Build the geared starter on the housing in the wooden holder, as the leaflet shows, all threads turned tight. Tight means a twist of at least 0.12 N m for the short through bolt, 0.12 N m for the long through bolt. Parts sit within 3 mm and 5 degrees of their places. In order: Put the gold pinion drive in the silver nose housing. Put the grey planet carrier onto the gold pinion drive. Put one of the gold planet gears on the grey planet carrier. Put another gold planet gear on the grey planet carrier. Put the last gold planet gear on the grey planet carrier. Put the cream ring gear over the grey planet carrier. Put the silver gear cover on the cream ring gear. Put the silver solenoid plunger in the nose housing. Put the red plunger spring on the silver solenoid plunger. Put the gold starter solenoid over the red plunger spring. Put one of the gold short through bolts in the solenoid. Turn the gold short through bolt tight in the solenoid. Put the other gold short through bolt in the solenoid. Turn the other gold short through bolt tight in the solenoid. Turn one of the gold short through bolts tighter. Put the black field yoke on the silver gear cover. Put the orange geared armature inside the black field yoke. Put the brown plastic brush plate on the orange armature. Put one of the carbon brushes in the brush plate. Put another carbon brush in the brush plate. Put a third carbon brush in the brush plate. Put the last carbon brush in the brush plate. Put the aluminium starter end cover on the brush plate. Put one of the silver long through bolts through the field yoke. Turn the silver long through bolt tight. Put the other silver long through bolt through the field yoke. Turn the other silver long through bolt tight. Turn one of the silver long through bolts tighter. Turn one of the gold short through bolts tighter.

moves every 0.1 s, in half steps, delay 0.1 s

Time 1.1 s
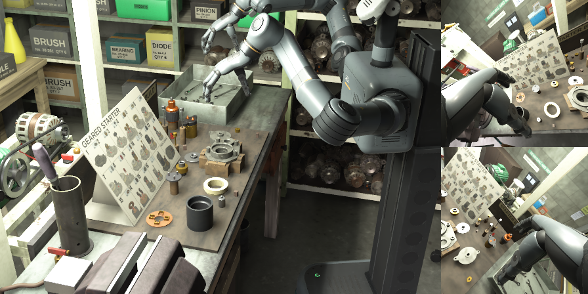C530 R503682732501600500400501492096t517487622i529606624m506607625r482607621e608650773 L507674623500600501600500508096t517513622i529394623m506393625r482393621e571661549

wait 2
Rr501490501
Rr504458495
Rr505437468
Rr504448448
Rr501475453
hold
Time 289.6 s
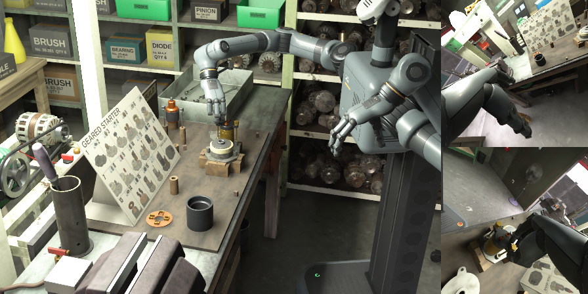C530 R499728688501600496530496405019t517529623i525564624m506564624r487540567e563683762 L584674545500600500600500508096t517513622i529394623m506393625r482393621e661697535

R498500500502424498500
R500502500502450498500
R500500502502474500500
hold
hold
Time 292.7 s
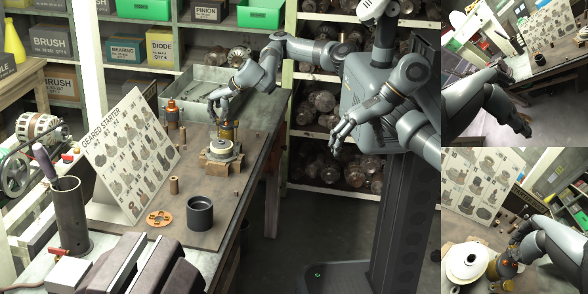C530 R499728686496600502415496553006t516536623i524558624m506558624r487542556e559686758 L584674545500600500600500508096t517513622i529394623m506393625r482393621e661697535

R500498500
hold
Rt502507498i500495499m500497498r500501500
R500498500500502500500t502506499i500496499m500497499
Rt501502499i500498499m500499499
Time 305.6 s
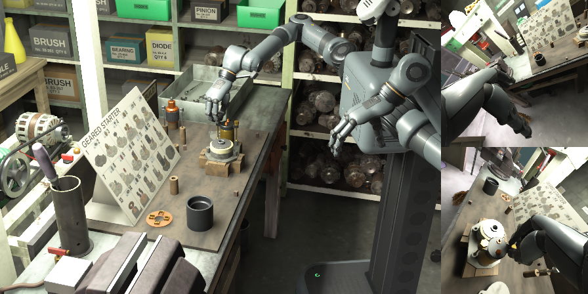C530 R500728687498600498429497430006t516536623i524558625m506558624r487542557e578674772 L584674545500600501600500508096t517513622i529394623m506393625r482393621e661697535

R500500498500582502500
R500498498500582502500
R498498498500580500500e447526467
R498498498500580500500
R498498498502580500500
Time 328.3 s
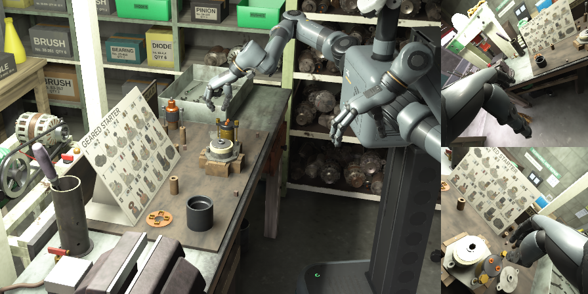C530 R500715687495600500400495501020t517529624i525565625m506564624r487540567e571666768 L584665545500600500600500508096t517513622i529394623m506393625r482393621e661687535

R500466500e500466500 L500464500e500464500
R500466500e500466500 L500466500e500464500
R500470500e500468500 L500470500e500470500
R500478500e498472500 L500478500e502476504
Re498482500 Le505486506
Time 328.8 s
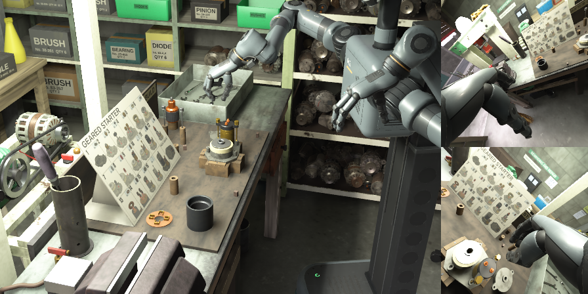C530 R500707687496600500400496500020t517529624i525565625m506564624r487540567e571658768 L584657545500600500600500508096t517513622i529394623m506393625r482393621e661680535

hold
hold
hold
hold
R504490500500484500500
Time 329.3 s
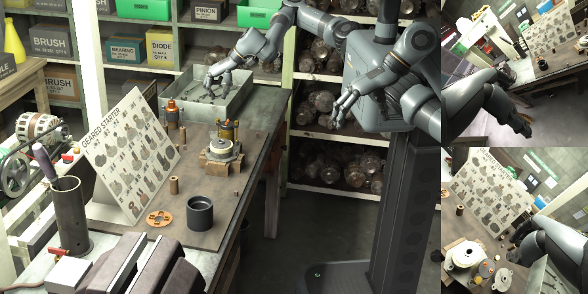C530 R500706687496600500400496501020t517529624i525565625m506564624r487540567e570656768 L584656545500600500600500508096t517513622i529394623m506393625r482393621e661679535

R508484499500468500500
R512492499500452500500
R512504499500442500500
R514512499500438500500
R514516499500436500500
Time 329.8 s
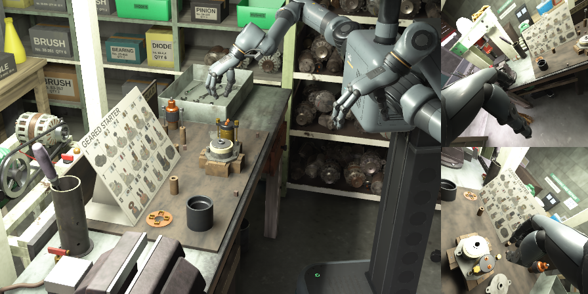C530 R502705686496600499407496463020t517529624i525565625m506564624r487540567e577653771 L584656545500600501600500508096t517513622i529394623m506393625r482393621e661679535

R514516499500436500500
R512516497500436500500
R514516497500436500500
R514516497500436500500
R514516497500434498500
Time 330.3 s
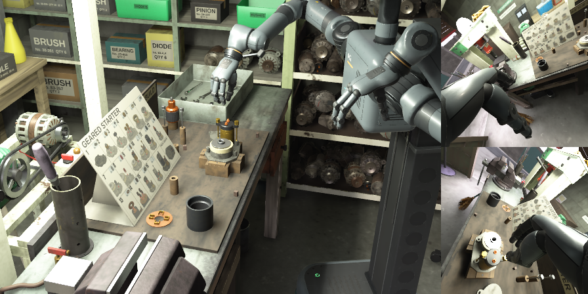C530 R506709685497600496444496417020t517529624i525565625m506564624r487540567e581652773 L584656545500600500600500508096t517513622i529394623m506393625r482393621e661679535

R514516497500434498500
R516516497500434500500e466520485
R516516497500436500500e466520483
R516518497500436500500e460524478
R514518497502436500500e457528474
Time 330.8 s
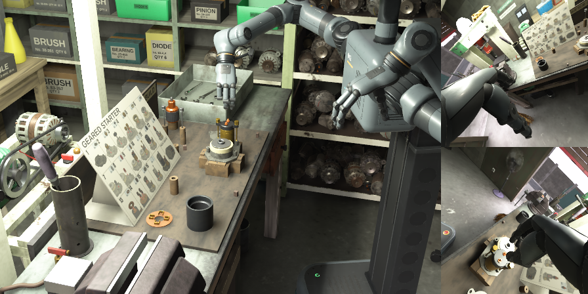C530 R510714685501600495500495400020t517529624i525565625m506564624r487540567e574656770 L584656545500600500600500508096t517513622i529394623m506393625r482393621e661679535

R514516497502436500500e455528470
R514518497500436500500e457526468
R514520495500436500500
R514522497502438500500
R512528497502452500500
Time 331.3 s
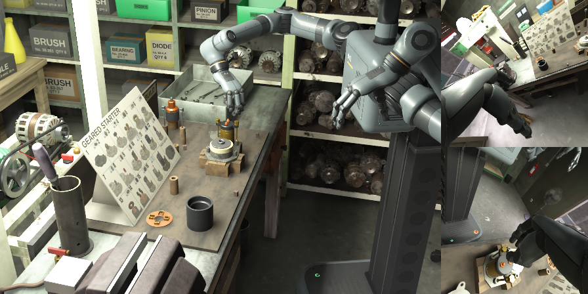C530 R514719684503600496557495418020t517529624i525565625m506564624r487540567e562663762 L584656545500600500600500508096t517513622i529394623m506393625r482393621e661679535

R508530497500468500500
R504520500500484500500
hold
hold
R500500500500500500500
hold
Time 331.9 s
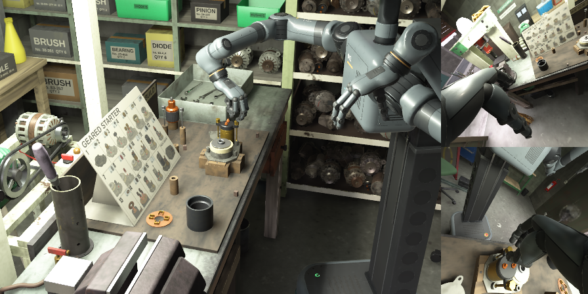C530 R515723683504600497573495431020t517529624i525565625m506564624r487540567e558667757 L584656545500600500600500508096t517513622i529394623m506393625r482393621e661679535

hold
R500508500
R502518502
R502520502
R500518500
hold
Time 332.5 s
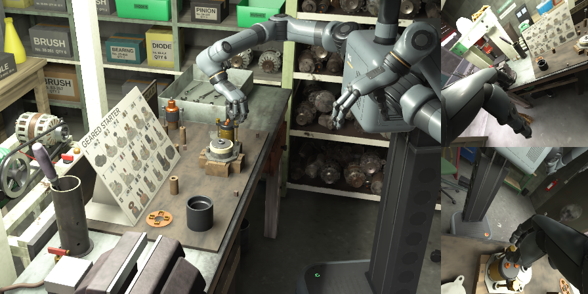C530 R515726683504600497573495431020t517529624i525565625m506564624r487540567e558669757 L584656545500600500600500508096t517513622i529394623m506393625r482393621e661679535

R500504500
hold
hold
Rt500505500i500495500m500495500
hold
Rt500506500m500495500
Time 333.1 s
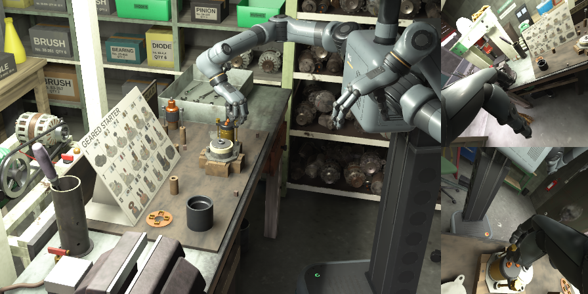C530 R515728683504600497573495431016t517530624i525562625m506562625r487540567e558669757 L584656545500600500600500508096t517513622i529394623m506393625r482393621e661679535

Rt500505500i500499500m500495500
Rt500505500m500500499
Rt500502499i500498499m500499499
Rt500507497i500496498m500497498r500500498
Rt501511496i499493498m500493498r500500497
Rt501512496m500493497
